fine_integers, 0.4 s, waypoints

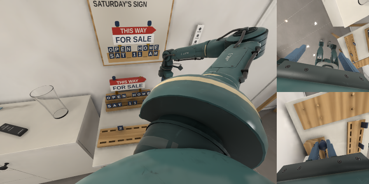R 217 -638 217, -1 0 -100, -67 74 1, 24. L 383 164 509, 0 0 -100, 0 -100 0, 110. Base. Head -58 40. Camera 74 -72 616, 41 -65 -64, -85 -53 0
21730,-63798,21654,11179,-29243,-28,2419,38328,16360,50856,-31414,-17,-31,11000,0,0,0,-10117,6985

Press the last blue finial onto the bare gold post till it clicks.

35117,-61360,27781,11173,-29259,93,15,38339,16359,50853,-31417,-17,-25,11000,-6,-2,-3,-10094,6979
